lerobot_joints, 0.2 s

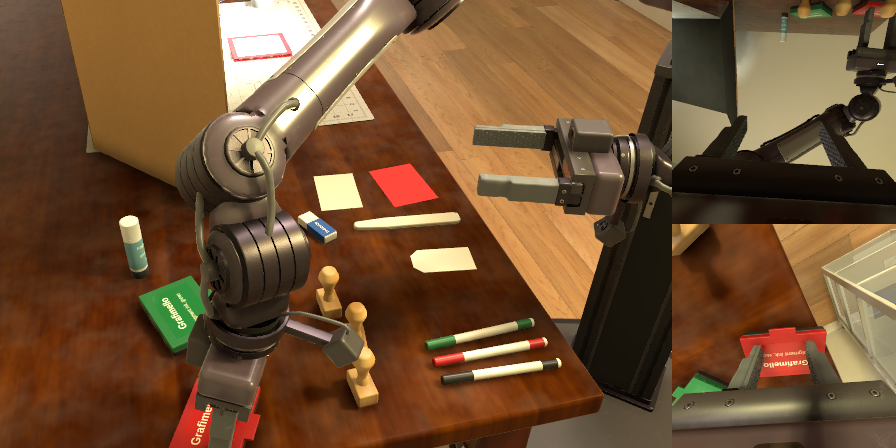R joints 64 13 -43 16 -59 -52 133, 659 -301 30, 8 -19 -98, 93 38 0, 50. L joints -2 18 -49 111 -14 -3 12, 372 -174 209, 42 -91 0, 91 42 0, 86. Torso joints 735. Camera 969 6 583, -68 -41 -60, -52 86 0
{"right_j1.pos": 64.4, "right_j2.pos": 13.3, "right_j3.pos": -42.8, "right_j4.pos": 15.8, "right_j5.pos": -58.8, "right_j6.pos": -51.9, "right_j7.pos": 133.1, "right_grip.pos": 45, "left_j1.pos": -1.7, "left_j2.pos": 18.5, "left_j3.pos": -49.2, "left_j4.pos": 111.2, "left_j5.pos": -14.0, "left_j6.pos": -3.1, "left_j7.pos": 11.6, "left_grip.pos": 78, "t1.pos": 735.0}

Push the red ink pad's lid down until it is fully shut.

{"right_j1.pos": 62.4, "right_j2.pos": 17.8, "right_j3.pos": -43.4, "right_j4.pos": 24.7, "right_j5.pos": -66.8, "right_j6.pos": -52.0, "right_j7.pos": 140.8, "right_grip.pos": 45, "left_j1.pos": -1.8, "left_j2.pos": 18.5, "left_j3.pos": -49.3, "left_j4.pos": 111.5, "left_j5.pos": -13.9, "left_j6.pos": -3.3, "left_j7.pos": 11.6, "left_grip.pos": 78, "t1.pos": 734.1}
